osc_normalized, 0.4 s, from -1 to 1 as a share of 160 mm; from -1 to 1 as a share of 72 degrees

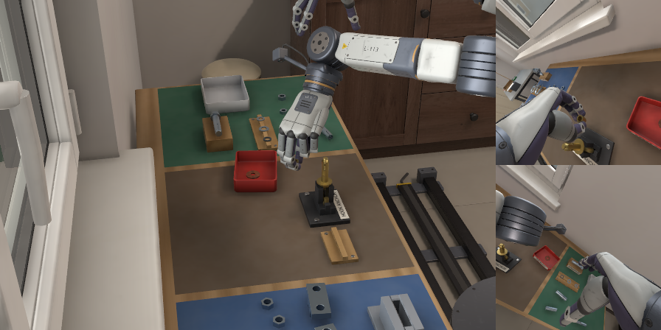R 559 -132 293, 0 0 -100, 100 0 0, 96, tips 15 -12 123, 21 106 124, 4 106 125, -13 107 122, -28 104 102. L 672 94 118, 1 0 -100, -65 -76 -1, 7, tips 15 -36 124, 24 -59 125, 6 -57 124, -10 -42 57, -22 -42 51. Camera 910 1275 867, -10 -84 -53, -99 14 -3

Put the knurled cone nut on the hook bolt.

[0.000, 0.000, 0.000, 0.000, 0.000, 0.000, -1.00, 0.000, 0.000, 0.000, 0.000, 0.000, 0.000, 0.000, 0.000, 0.000, 0.000, 0.000, 0.000, 0.000, 0.000, 0.000, -0.289, 0.050, 0.236, -0.006, 0.001, 0.129, 1.00, 0.000, 0.000, 0.000, 0.000, 0.000, 0.000, 0.000, 0.000, 0.000, 0.000, 0.000, 0.000, 0.000, 0.000, 0.000]
